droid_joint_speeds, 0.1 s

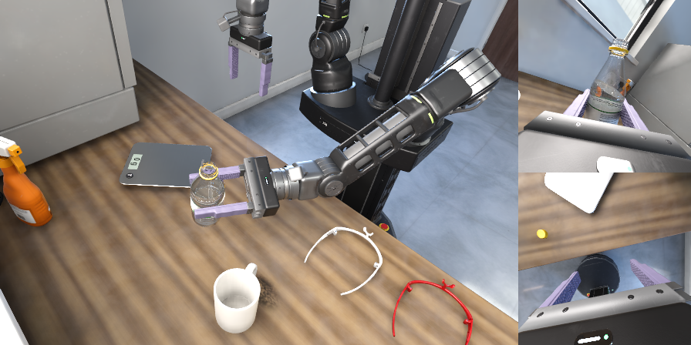R joints -87 17 -85 106 -3 73 3, 434 -198 1067, 0 0 -100, 0 -100 0, 110. L joints 8 47 12 87 134 37 27, 804 57 1064, 87 -50 -1, -47 -81 34, 61. Torso joints 538. Camera 1074 443 1557, -55 -49 -67, -71 70 7

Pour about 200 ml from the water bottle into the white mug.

[0.00, 0.00, 0.00, 0.00, 0.00, 0.00, 0.00, 0.00, 0.30, -0.03, 0.23, 0.03, -0.42, -0.09, 0.93, 0.50, 0.000]
